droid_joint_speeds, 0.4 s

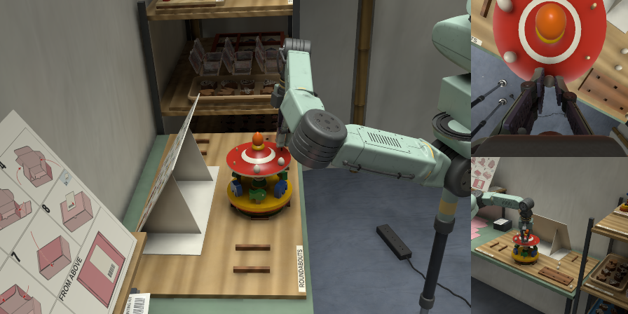R joints -4 110 76 110 75 101 62, 515 -354 208, 17 2 -98, 16 -99 0, 16. Torso joints 608. Base. Camera 933 808 916, -20 -83 -53, -96 27 -6

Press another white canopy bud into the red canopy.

[0.00, -0.03, 0.04, 0.04, 0.04, -0.04, -0.02, 0.92, 0.000, 0.000, 0.000, 0.000]
